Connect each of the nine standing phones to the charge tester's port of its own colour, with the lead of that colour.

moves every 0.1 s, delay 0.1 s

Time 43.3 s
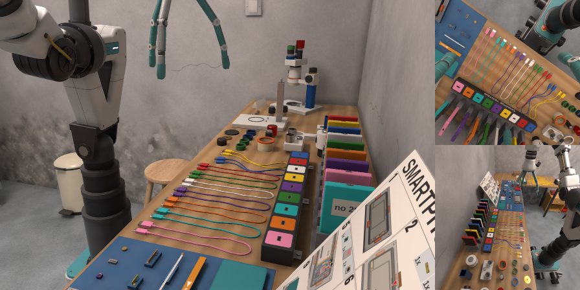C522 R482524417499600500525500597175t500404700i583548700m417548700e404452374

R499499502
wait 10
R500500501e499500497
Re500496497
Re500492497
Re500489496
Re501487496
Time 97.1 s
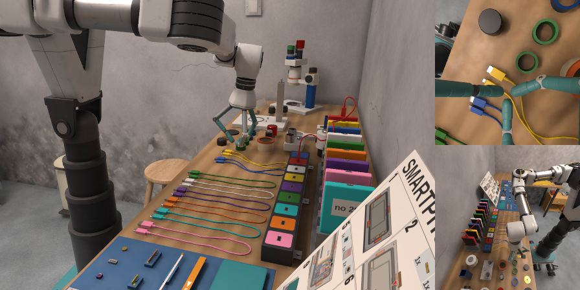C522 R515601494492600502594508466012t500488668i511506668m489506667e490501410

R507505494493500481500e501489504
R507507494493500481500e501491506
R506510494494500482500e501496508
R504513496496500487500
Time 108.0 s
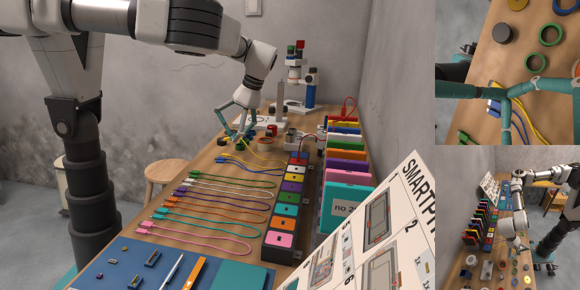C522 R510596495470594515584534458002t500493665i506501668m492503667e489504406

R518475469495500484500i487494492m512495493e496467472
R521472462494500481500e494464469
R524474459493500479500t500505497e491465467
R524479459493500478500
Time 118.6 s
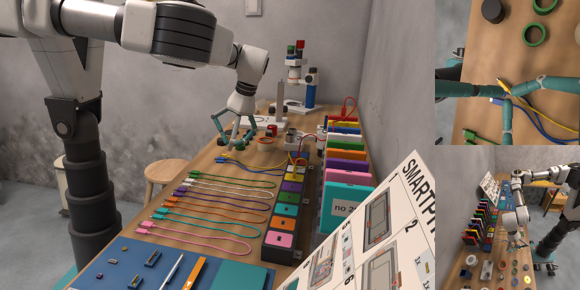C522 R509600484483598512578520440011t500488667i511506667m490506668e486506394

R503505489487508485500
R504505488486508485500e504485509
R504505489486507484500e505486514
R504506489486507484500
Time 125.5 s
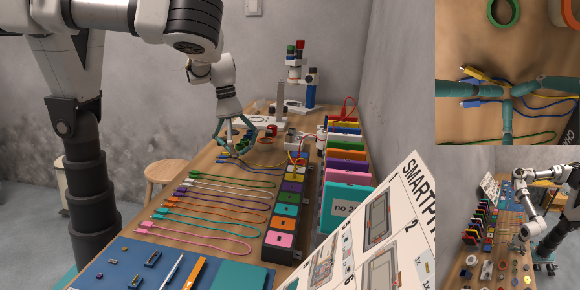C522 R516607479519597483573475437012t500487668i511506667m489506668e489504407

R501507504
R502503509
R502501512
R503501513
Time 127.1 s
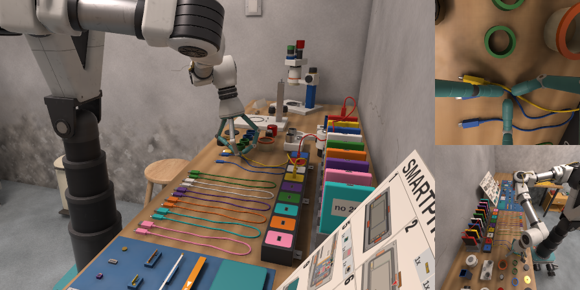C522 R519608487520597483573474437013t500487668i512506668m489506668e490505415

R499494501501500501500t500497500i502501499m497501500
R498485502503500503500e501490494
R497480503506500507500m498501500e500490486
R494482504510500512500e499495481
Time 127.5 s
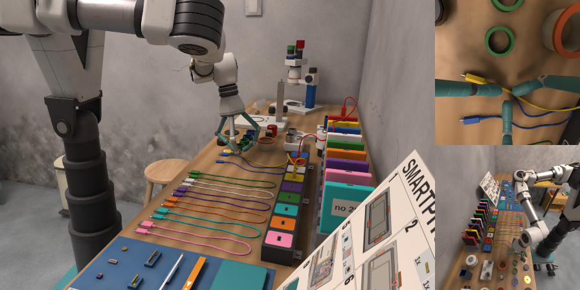C522 R518604488516598486574478436018t500484668i513507667m487507668e490502413

R493487505513500515500
R492491506514500517500
R492493507515500517500t500501499i499500499m501499499
R492494507515500517500t500506497i494497497m507496497
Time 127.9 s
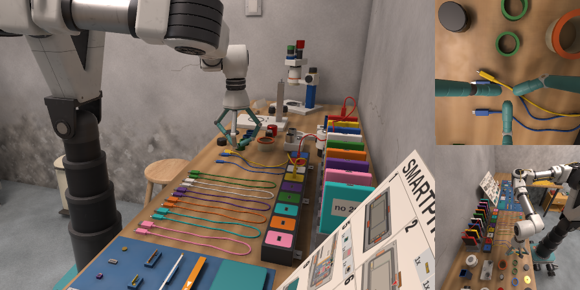C522 R514600491495600504575506434017t500485667i513507667m487507667e489504405

R492495507514500516500t500502500i498499500m502499500
R493495506513500514500t500504498i495497498m505497498
R494496505511500512500t500510495i489494494m511494494
R496497504508500509500t500500501i501500501m499501501
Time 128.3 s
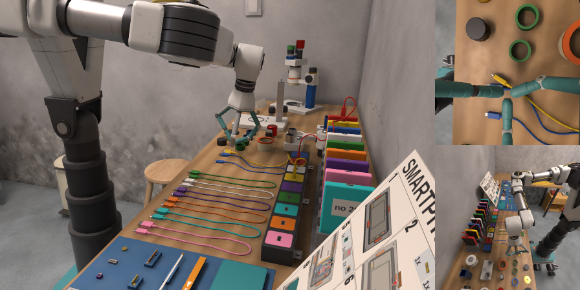C522 R511599493479596518573527437000t500493664i505503663m495502664e487509399

R497498504505500507500
R497499503503500505500
Rt500498501
R498499501501500501500
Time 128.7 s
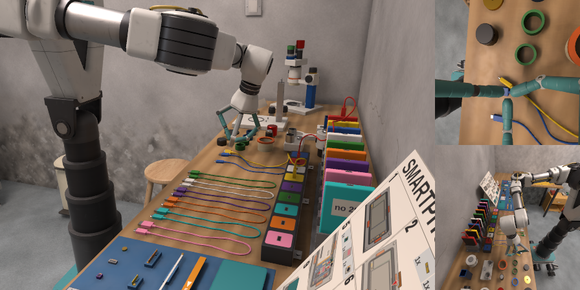C522 R510598494474594522571534438011t500488667i511506667m490506667e486512399

hold
hold
hold
R498500501497501497500t500494500i505503501m495503500
R497500501494501493500t500489500i510506501m490506500
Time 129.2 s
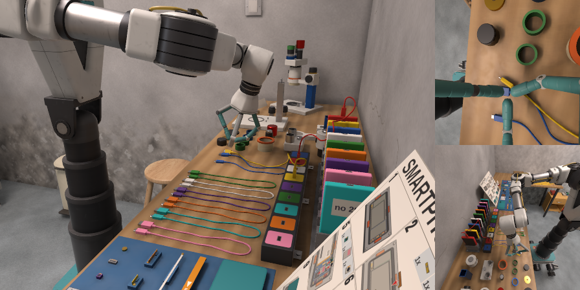C522 R510598494474594522571534438011t500488668i511506667m490506667e486512398

R496500501490501489500m491505500
R495500501488502487500e506481513
R495500501486502485500
R494500501486502485500
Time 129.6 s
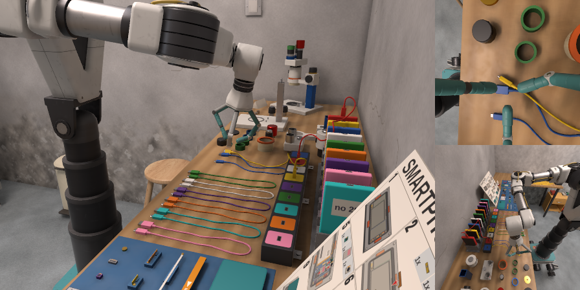C522 R510599493489599510573515433034t500477668i521512668m480512667e488506402

R494500501486502484500
R494500501486502484500
R494501500485502485500
R494501500485502485500
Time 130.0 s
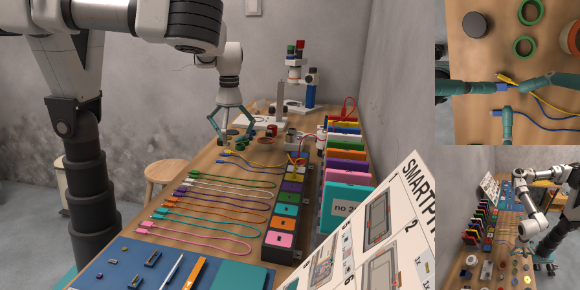C522 R509600492507599493572490431034t500477668i521512668m480512667e490501410

R495501501487502486500
R496500501489502488500
R496499501492501491500
R497499501494501493500
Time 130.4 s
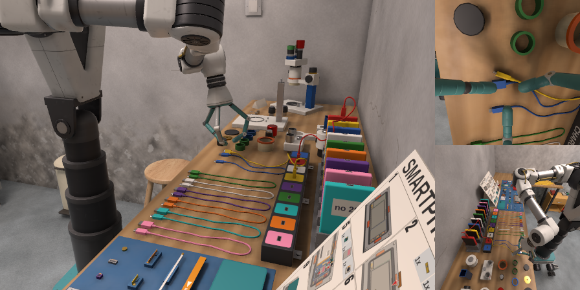C522 R509600491520596480568472432034t500477668i521512668m480512667e491499420

R498499501496500496500
R499500501
hold
hold
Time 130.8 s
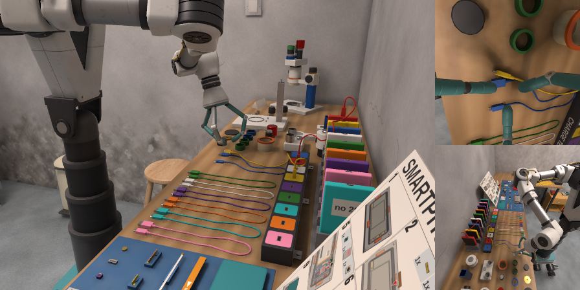C522 R508600491524594476566466433034t500477668i521512668m480512667e491499422

hold
R497506502497500497500e499511507
R496513503495500495500e498522513
R496517503495500495500e497528512
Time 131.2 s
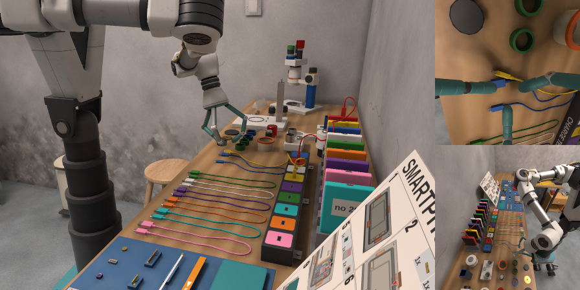C522 R508602491527592473565461435034t500477668i521512668m480512667e490502424

R498516503e497527506
R499513501e497523500
R499510499e497519496
R499505496e498512493
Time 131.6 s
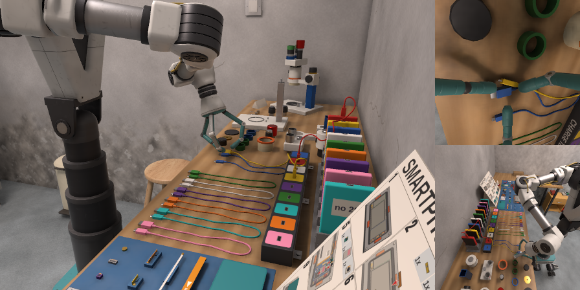C522 R508607491529591471564459435034t500477668i521512668m480512667e489510425

R500502493
R501501490
R502500489
R504499488
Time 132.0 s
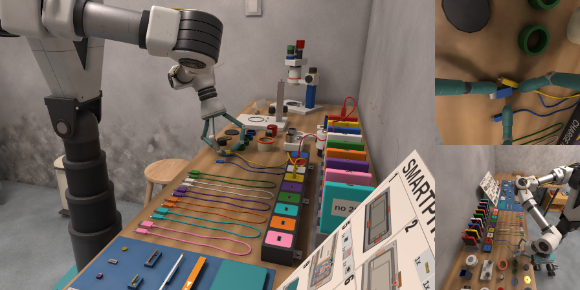C522 R508607488529591471564459435034t500477667i521512668m480512667e489511422

R504499488
R504499489
R502499489
R501499490
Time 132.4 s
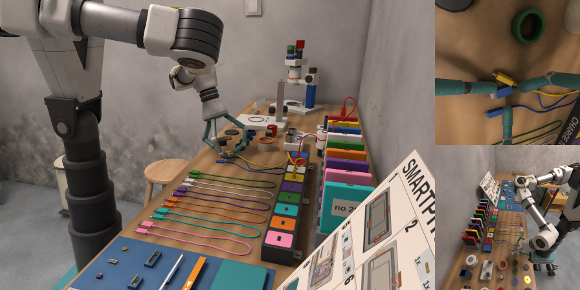C522 R510607484529591471564459435034t500477667i521512668m480512667e489511418

R500499491
R500495495
R499492498
R499492501
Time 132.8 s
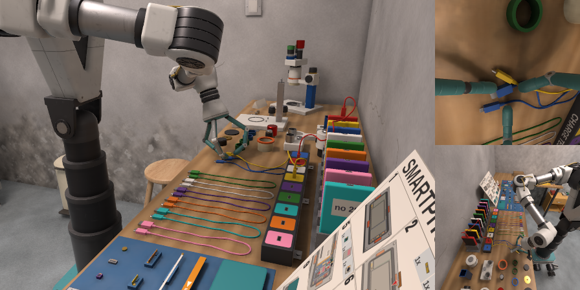C522 R510606481529591471564459435034t500477667i521512668m480512667e489510415

hold
hold
hold
hold
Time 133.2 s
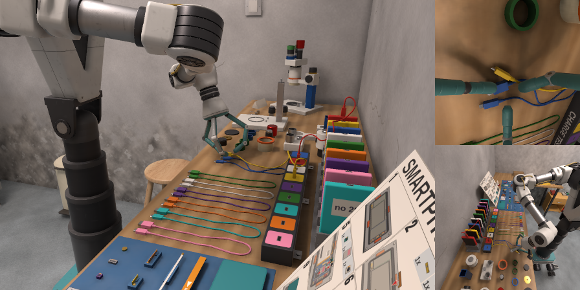C522 R510605481529591471564459435034t500477667i521512668m480512667e489509415

R500492504502500502500t500501500i499499500m501499500
R501487507505500505500t500505500i495498500m504497500e501490492
R503485509509499510500e499493482
R503489509512499514500t500505500i495498500m504498500e498496477
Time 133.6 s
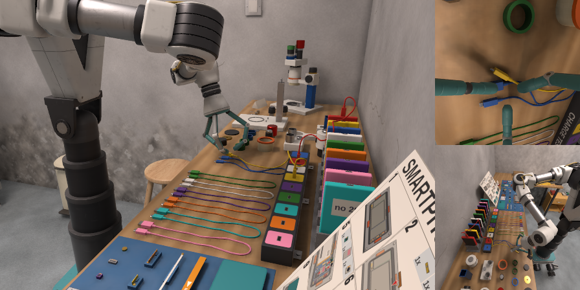C522 R510602483524594476567466434026t500481667i517510668m483509667e489507413

R503492509515498516500t500502499i497498498m503499499e496503473
R503494509516498517500t500509495i489493494m511494494
R504495509516498517500t500504500i496497500m504498500
R504495509516498517500t500501500i499499500m501499500
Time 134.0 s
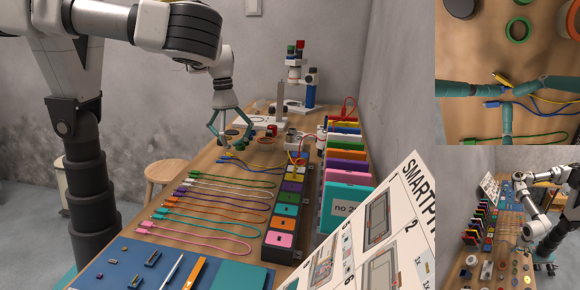C522 R510601487505600493572492431008t500488664i508505664m491505664e488509404

R504496509516498517500t500508497i491495496m509495496
R503496510516498516500t500500501i501501501m499500501
R503496509515498514500t500503499i495497499m504497499
R502496508513498513500t500495504i505504504m495503504
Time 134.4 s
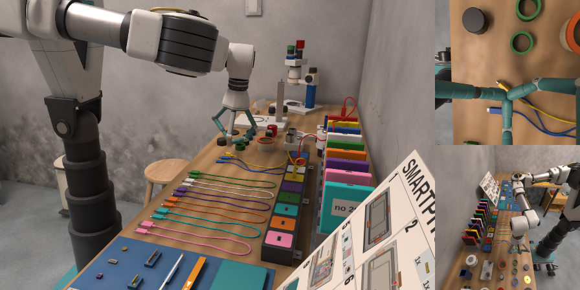C522 R510599491486598512573518434006t500490666i507504665m492504665e486514399

R502497506510499510500t500498502
R501498505507499508500
R500498504505499505500i502501501
R500498503
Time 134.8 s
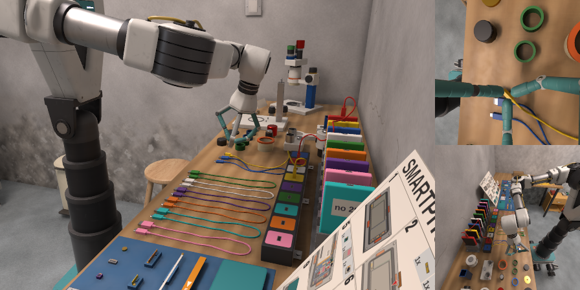C522 R510598493476595521571532438012t500488668i510506667m489506667e485517398

R500499502501500502500
hold
hold
hold
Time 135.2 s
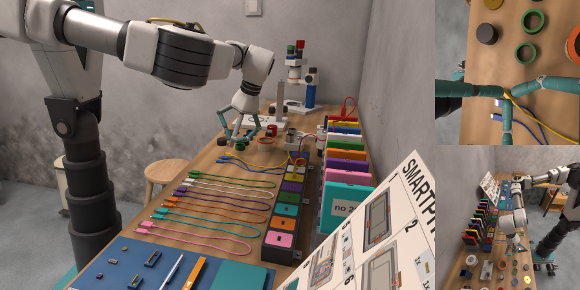C522 R510598494474594522571534438012t500488668i511506668m489506667e485517398

R498500493500504499500
R497500487500507499500
R497500484500508499500
R498499486500507500500
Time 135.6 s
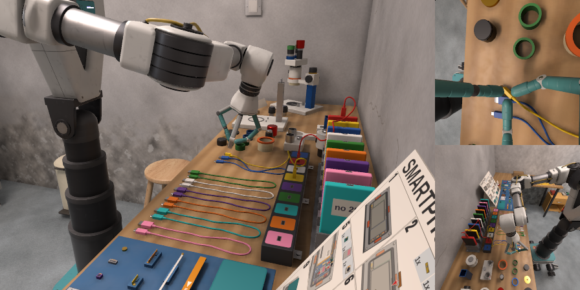C522 R510598490476594524567534434012t500488668i511506668m489506667e483517393

R498499491
R498499496500503500500e498497493
hold
hold
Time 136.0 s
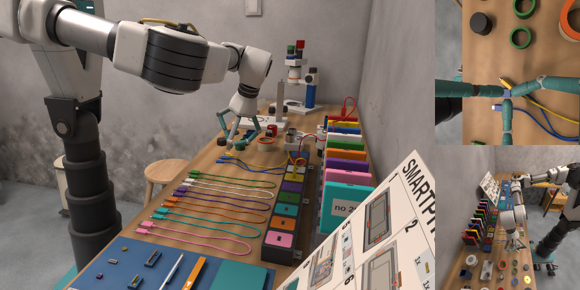C522 R510598488477594525564534431012t500488668i511506668m489506667e482517390

hold
R499500501496496495500t500497500i502501500m498502500
R497500502493493490500t500491500i507504500m493504500
R496500503490491486500t500489500i509505500m491505500
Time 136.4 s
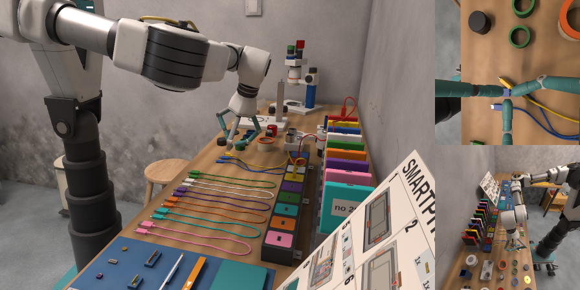C522 R510599487481596521568529432018t500484668i513508668m487508667e483516391

R496501504490491485500
R496501504489490484500t500497500
R496501503489490484500
R496501503489490484500
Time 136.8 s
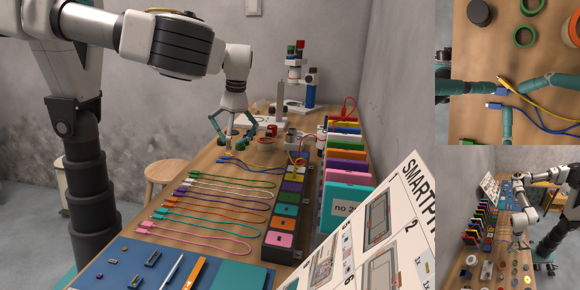C522 R510600487497600508579507438033t500477668i520512668m480511667e485512395

R496501503490491484500
R496501503490491485500
R496501503489490485500e507488521
R496501504489490485500
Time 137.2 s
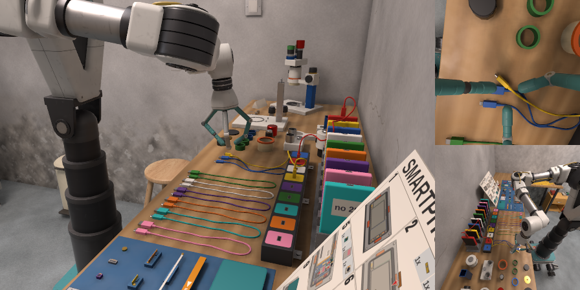C522 R510600487515599496584485448033t500477668i520512668m480511667e487509401

R496502504489490484500
R496502504489491484500
R496504503490491485500
R497506502492492488500
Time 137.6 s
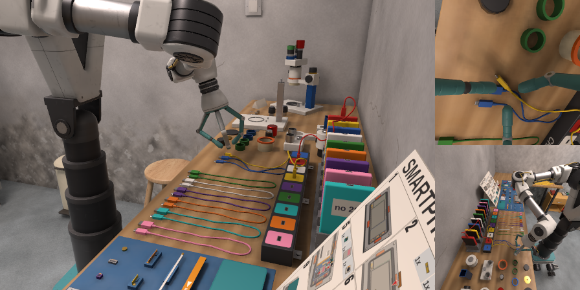C522 R510601487534593487585464461033t500477668i520512668m480511667e489506410

R498510502494494491500
R499512501
R499513501
R500511500499500499500
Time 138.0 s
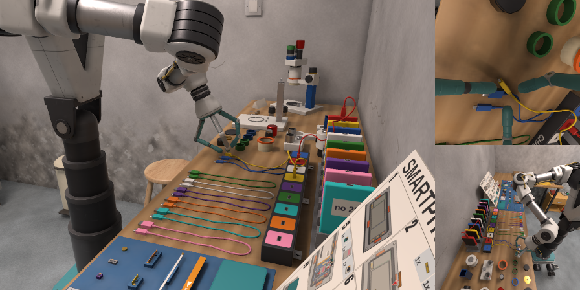C522 R510605487542589484583455468033t500477668i520512668m480511667e489508414

R501508500
R504505500
R508502500e500498499
R510500500e501495499
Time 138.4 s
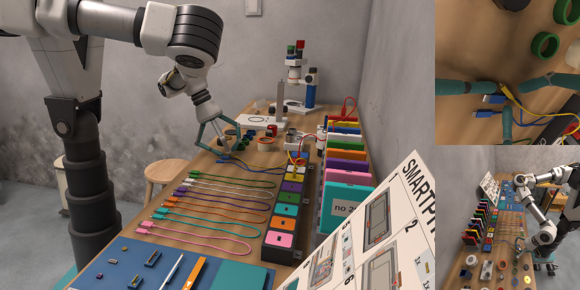C522 R511607487542589483583455468033t500477667i520512668m480511667e489510414

R512499500
R511499503
R511499506
R510500509
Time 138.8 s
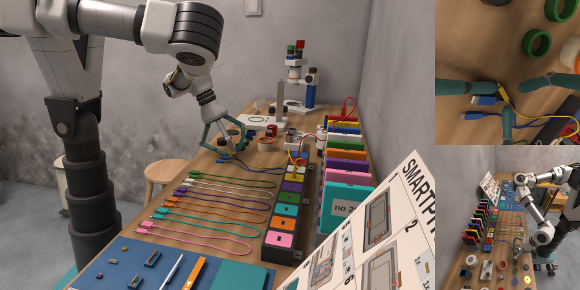C522 R516607487542589483583455468033t500477667i520512668m480511667e489508415

R508500510
R506500510
R505499509
R501497506
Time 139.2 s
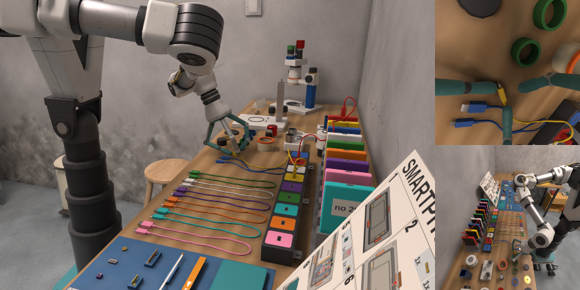C522 R518607490542589484583455468033t500477667i520512668m480511667e489509417

R498494502
R495489499
R494485498
R495487500
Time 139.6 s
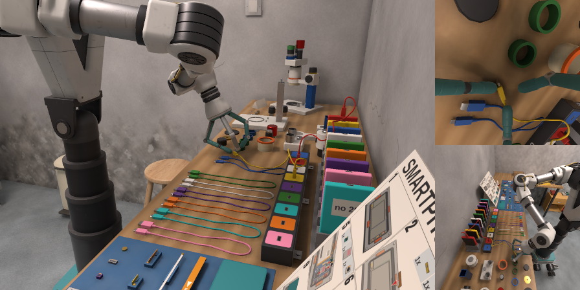C522 R517604490542589484583455468033t500477668i520512668m480511667e490508417

hold
hold
hold
hold
R502499492500506500500e500498496
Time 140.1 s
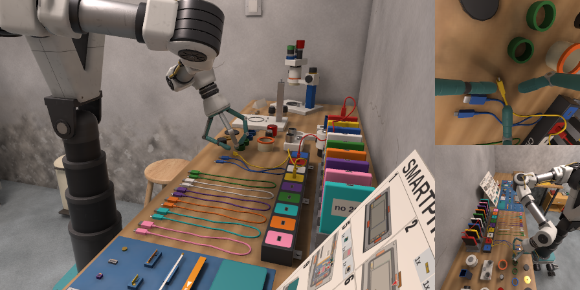C522 R517602490542589484583455468033t500477668i520512668m480511667e490507416

R505500485500511501500
R507503480501515501500
R507506482501515501500
R505508488500510501500
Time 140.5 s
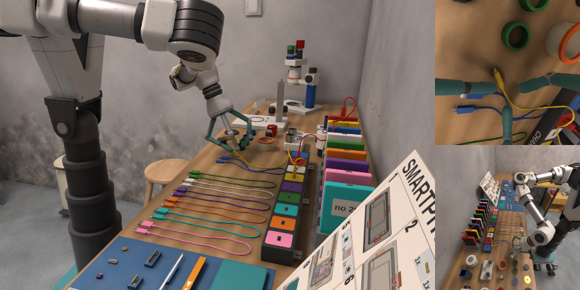C522 R519604484538590479578456456033t500477668i520512668m480511667e489508414

R502509494
R501509498
R501507500
R504504501
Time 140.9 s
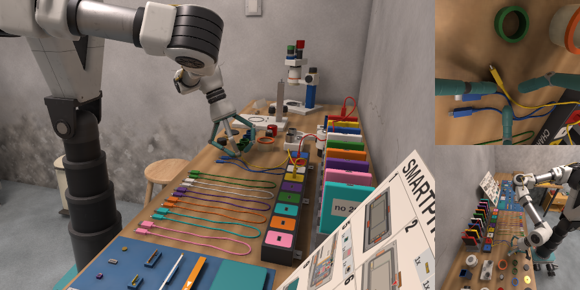C522 R519607482537590477576456452033t500477668i520512668m480511667e489510413

R507501503
R511500505
R512499506
R506497505e501496504
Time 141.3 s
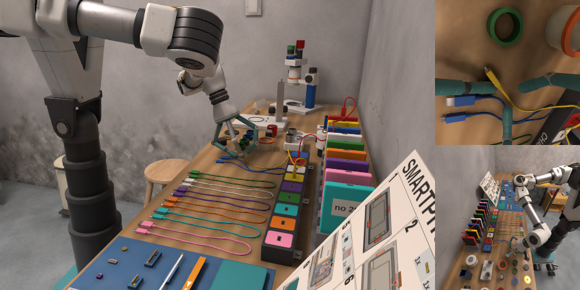C522 R523607483537590476576456453033t500477667i520512668m480511667e489511414

R500494503
R494488502
R492484501
R493486501
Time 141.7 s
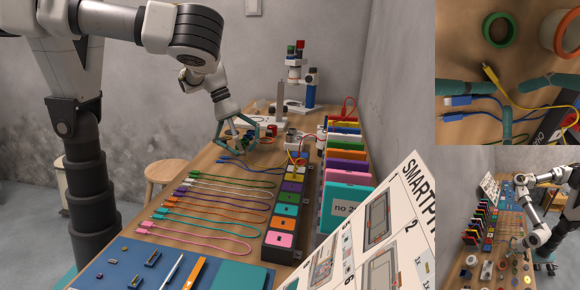C522 R522603484537590477576456453033t500477668i520512668m480511667e489508414

hold
hold
hold
hold
R499499502503503502500t500506500i495497500m505497500
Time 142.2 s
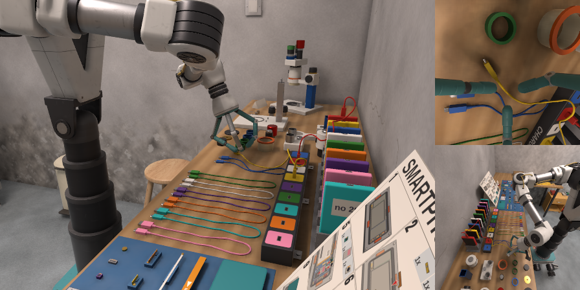C522 R521602484537590477576456452033t500477668i520512668m480511667e490507414

R499498502506505505500t500511500i491495500m509495500
R499497502509508508500t500507496i492495496m508496496
R499496502511510510500t500501500i499499500m501500500
R498496503512511511500t500502501i498499501m502499501
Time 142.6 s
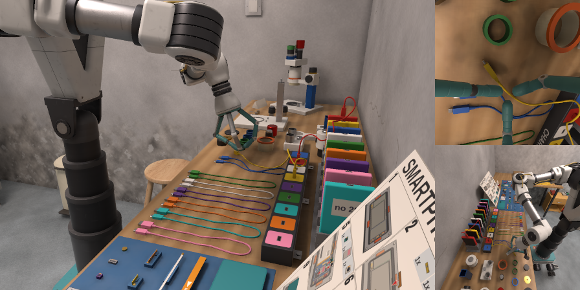C522 R520602485528594482575467443015t500485665i512507665m488507665e489509410

R499496503513512511500t500509497i490494496m510494496e496505480
R498496503513512511500t500501501i499499501m501499501
R498496503513512512500t500504498i495497498m504497498
R498496503513512512500t500496503i505503503m495503503
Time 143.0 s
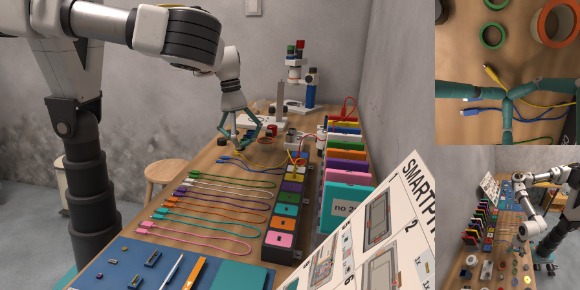C522 R519601486511599496568489428006t500490666i508504666m492505666e487511403

R499496503513512512500t500499501
R498496503514512511500
R498496503514512511500
R498496503513512511500
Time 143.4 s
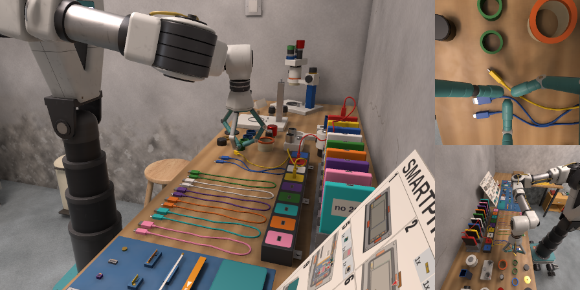C522 R517600488498599511557510418012t500488667i511506667m489506667e485515396

R498497503513511512500
R498497503512510511500
R498497502510509509500
R499497503508507507500
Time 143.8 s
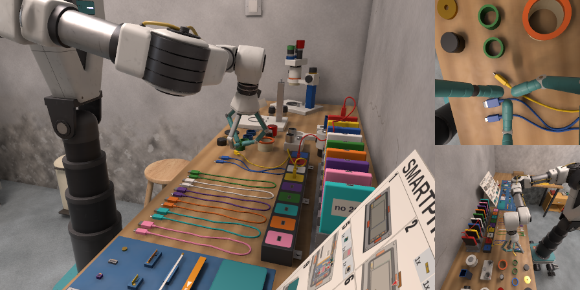C522 R516599489488596526545528415012t500488667i511506667m489506667e482520391

R499498502506506505500
R499498502504504503500
R499499502502502502500
R499499502501501501500
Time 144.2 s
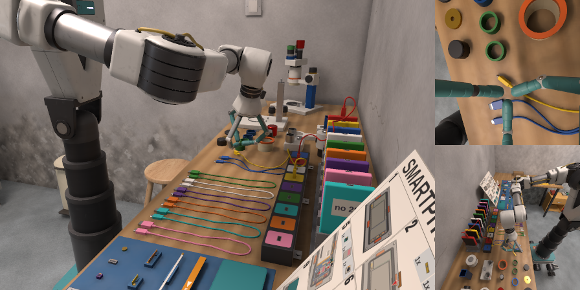C522 R516599490486594530540534415012t500488667i511506667m489506667e481522389

hold
hold
hold
Re503489499
Re507474499
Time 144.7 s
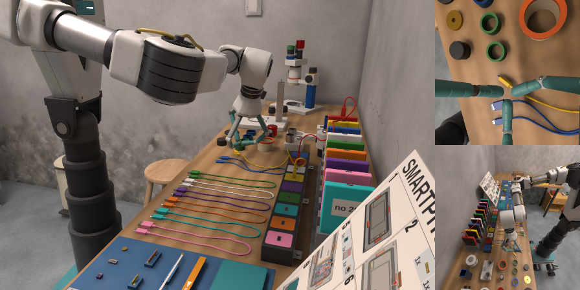C522 R516599490486594531539534415012t500488667i511506667m489506667e481521389

Re510461501
Re511456504
Re510454506
Re509455509
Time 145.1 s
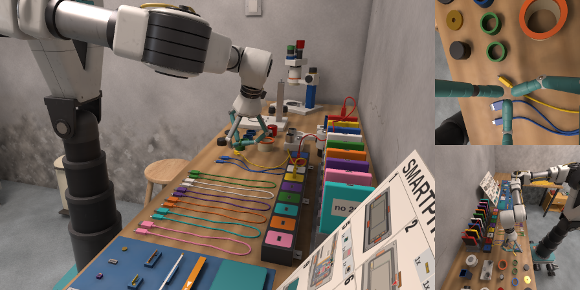C522 R516599490486594531539534415012t500488667i511506667m489506667e484507390

Re508456512
Re505468509
hold
hold
